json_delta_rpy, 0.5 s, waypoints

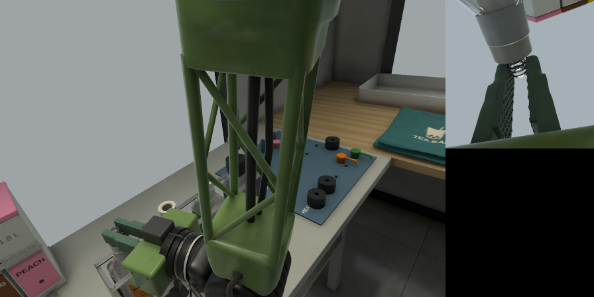R 797 327 202, 79 61 0, -61 79 0, 15. Base. Camera 423 266 500, 80 -34 -49, -45 -89 -13

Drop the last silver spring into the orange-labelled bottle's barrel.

{"arm": {"position": {"x": 0.8, "y": -0.3, "z": -6.0}, "rotation": {"roll": -0.5, "pitch": 0.1, "yaw": 0.0}, "grip": 0.24}, "base": {"forward": 0.0, "left": 0.1, "turn_left": 0.0}}
